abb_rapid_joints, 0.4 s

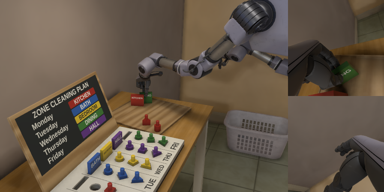R joints -13 18 128 155 49 -160, 482 -303 211, 52 -44 -74, 82 1 57, 96, tips 15 -12 123, 26 105 124, 5 106 125, -16 106 122, -40 102 103. L joints 38 -8 51 17 -59 -41, 656 122 68, 0 0 -100, -77 63 0, 11, tips 15 -33 124, 22 -60 125, 5 -59 126, -11 -40 66, -27 -37 59. Torso joints 569. Base. Camera -487 1361 745, 63 -68 -38, -73 -68 0
T_ROB_R: MoveAbsJ [-13.4,18.5,128.3,155.0,49.3,-160.3], vmax, fine, tool0;
T_ROB_R: g_MoveTo 96.0;
T_ROB_R: Set_thumb [15.0,-12.1,123.1];
T_ROB_R: Set_index [25.9,105.4,124.4];
T_ROB_R: Set_middle [5.0,106.3,125.3];
T_ROB_R: Set_ring [-16.1,106.2,121.7];
T_ROB_R: Set_little [-39.7,102.0,103.2];
T_ROB_L: MoveAbsJ [37.7,-8.2,51.4,16.7,-59.4,-40.6], vmax, fine, tool0;
T_ROB_L: g_MoveTo 11.4;
T_ROB_L: Set_thumb [14.6,-33.1,124.5];
T_ROB_L: Set_index [21.6,-59.6,125.5];
T_ROB_L: Set_middle [5.0,-59.5,125.6];
T_ROB_L: Set_ring [-11.3,-40.0,65.8];
T_ROB_L: Set_little [-27.0,-37.3,59.1];
Set_torso [568.9];
Set_base [0.0,0.0,0.0];

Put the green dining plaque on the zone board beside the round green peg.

T_ROB_R: Set_thumb [15.0,-12.0,123.1];
T_ROB_L: MoveAbsJ [37.7,-8.2,51.3,16.7,-59.3,-40.7], vmax, fine, tool0;
T_ROB_L: g_MoveTo 0.0;
T_ROB_L: Set_thumb [16.0,-47.9,119.5];
T_ROB_L: Set_index [20.9,-52.5,123.2];
T_ROB_L: Set_middle [5.0,-52.4,122.6];
T_ROB_L: Set_ring [-11.3,-40.0,63.3];
T_ROB_L: Set_little [-27.0,-37.8,57.1];
